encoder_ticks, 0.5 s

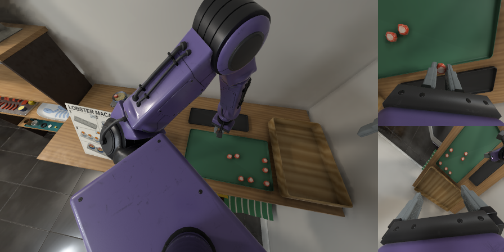R joints 152 30 50 92 -4 -111 79, 467 -161 1278, 0 0 -100, 0 100 0, 94. L joints 136 -14 5 116 25 -22 16, 425 179 902, 0 0 -100, -27 96 0, 23. Torso joints 819. Base. Head 49 60. Camera 94 49 1518, 33 37 -87, 75 -66 0
3777,2395,2622,3091,2001,781,2946,94,3598,1894,2102,3372,2329,1792,2232,23,819,0,0,2048,2602,2732

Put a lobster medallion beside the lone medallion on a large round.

3778,2397,2622,3093,2001,781,2946,94,3703,2095,1951,3529,2161,1846,1981,18,819,0,0,2048,2600,2732
